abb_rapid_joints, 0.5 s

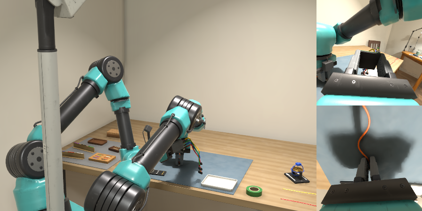R joints -20 74 51 159 -63 -8, 724 131 18, -1 0 -100, 63 -78 0, 9. L joints -4 52 132 154 102 -20, 554 10 182, 86 -41 30, -43 -90 0, 44. Camera -666 -972 739, 72 64 -25, 67 -74 1
T_ROB_R: MoveAbsJ [-19.6,74.4,51.2,159.0,-63.5,-8.1], vmax, fine, tool0;
T_ROB_R: g_MoveTo 8.7;
T_ROB_L: MoveAbsJ [-3.7,52.4,132.0,153.7,102.1,-20.3], vmax, fine, tool0;
T_ROB_L: g_MoveTo 43.7;

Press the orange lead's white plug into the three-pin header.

T_ROB_R: MoveAbsJ [-21.1,63.3,59.5,158.2,-63.7,1.0], vmax, fine, tool0;
T_ROB_R: g_MoveTo 0.2;
T_ROB_L: g_MoveTo 33.8;
